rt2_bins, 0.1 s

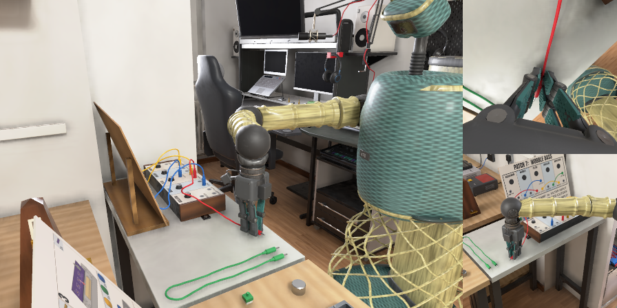R 676 281 19, 0 0 -100, -74 -67 0, 10. Base. Camera 846 1029 471, -15 -94 -31, -99 16 -1

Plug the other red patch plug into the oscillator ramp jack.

0 129 127 137 126 123 132 255 128 128 128
